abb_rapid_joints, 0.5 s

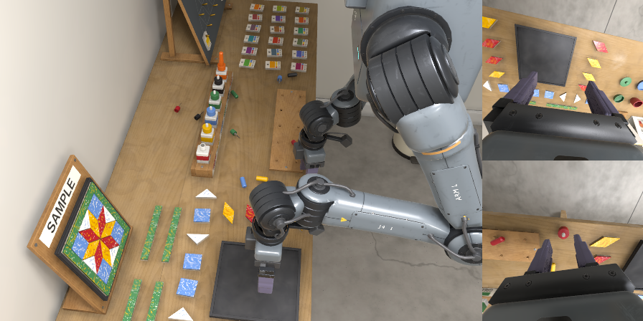R joints -24 24 -55 113 37 -78 7, 132 -93 75, 0 0 -100, -27 96 0, 43. L joints -36 7 -1 136 28 -100 -23, 220 290 209, 0 0 -100, 0 100 0, 94. Torso joints 696. Base. Camera 218 822 1119, 7 -67 -74, -99 -11 0
T_ROB_R: MoveAbsJ [-24.0,23.8,-55.3,112.7,36.6,-77.7,6.9], vmax, fine, tool0;
T_ROB_R: g_MoveTo 43.5;
T_ROB_L: MoveAbsJ [-36.3,6.9,-1.1,135.8,28.1,-100.4,-22.6], vmax, fine, tool0;
T_ROB_L: g_MoveTo 94.0;
Set_torso [695.9];
Set_base [0.0,0.0,0.0];

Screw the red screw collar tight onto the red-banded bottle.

T_ROB_R: MoveAbsJ [-25.9,21.5,-52.0,109.5,33.2,-74.9,5.4], vmax, fine, tool0;
T_ROB_L: MoveAbsJ [-36.3,6.9,-1.1,135.8,28.1,-100.4,-22.7], vmax, fine, tool0;
Set_base [0.1,0.0,0.0];
